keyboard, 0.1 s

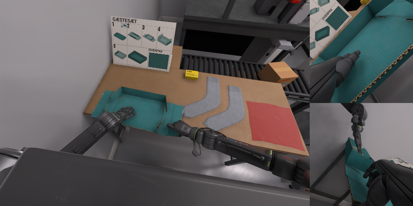R 92 664 228, -38 89 24, -75 -45 48, 28, tips 13 11 90, 13 67 91, 5 37 62, -9 34 56, -18 33 50. L -159 675 282, -3 100 -8, -29 -8 -95, 25, tips 47 -87 62, 22 -120 81, 4 -129 85, -15 -122 82, -34 -103 71. Base. Head 8 59. Camera 1474, 0 86 52, 100 0 0

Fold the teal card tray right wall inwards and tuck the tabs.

R> a3 r9 w1 l1 x1 L> x15
